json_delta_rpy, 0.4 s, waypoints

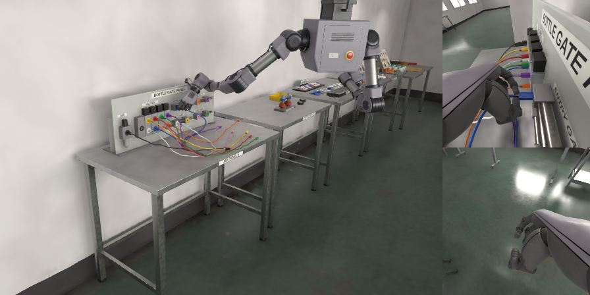R 268 -391 217, 53 -9 -84, -64 -69 -33, 12, tips 15 28 108, 23 65 109, 5 43 74, -11 40 66, -27 38 60. L 333 767 179, 27 34 -90, 87 -49 8, 0, tips 15 -36 108, 22 -55 109, 5 -44 67, -12 -42 59, -27 -39 54. Base. Camera -1803 997 764, 91 -21 -36, -21 -98 2

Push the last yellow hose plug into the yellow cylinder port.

{"right": {"position": {"x": -0.5, "y": -0.2, "z": 0.0}, "thumb": {"thumb_x": 0.0, "thumb_y": 0.1, "thumb_z": 0.0}, "index": {"index_x": -0.3, "index_y": 0.0, "index_z": 0.0}, "middle": {"middle_x": 0.0, "middle_y": -0.3, "middle_z": -0.5}, "ring": {"ring_x": -0.1, "ring_y": -0.3, "ring_z": -0.1}, "little": {"little_x": -0.3, "little_y": 0.0, "little_z": -0.5}}, "left": {"position": {"x": -8.9, "y": -14.5, "z": 19.3}, "rotation": {"roll": 0.1, "pitch": 0.0, "yaw": -0.3}, "grip": 0.12, "thumb": {"thumb_x": 0.6, "thumb_y": 7.6, "thumb_z": 1.2}, "index": {"index_x": 1.0, "index_y": -10.4, "index_z": 0.2}, "middle": {"middle_x": 0.0, "middle_y": 0.1, "middle_z": 7.1}, "ring": {"ring_x": 0.0, "ring_y": 1.7, "ring_z": 6.0}, "little": {"little_x": -0.1, "little_y": 1.8, "little_z": 6.1}}}
